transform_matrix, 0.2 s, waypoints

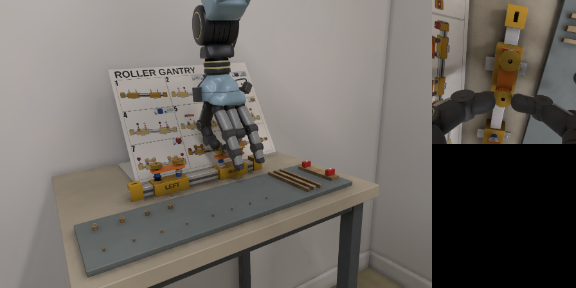R 738 -442 70, 0 -1 -100, -72 69 -1, 18, tips 0 -23 158, 30 98 175, 0 19 160, -30 100 175. Camera 618 261 272, 18 -95 -26, -98 -17 -5
matrix: -0.691 -0.723 -0.001 0.738 -0.723 0.691 -0.009 -0.442 0.007 -0.006 -1.000 0.070; gripper: 0.018; thumb: 0.000 -0.023 0.158; index: 0.030 0.098 0.175; middle: 0.000 0.019 0.160; ring: -0.030 0.100 0.175

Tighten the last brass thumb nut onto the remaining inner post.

matrix: -0.362 -0.932 -0.006 0.738 -0.932 0.362 -0.005 -0.442 0.007 0.003 -1.000 0.070; gripper: 0.022; thumb: 0.000 -0.026 0.158; index: 0.030 0.104 0.172; middle: 0.000 0.022 0.160; ring: -0.030 0.106 0.171
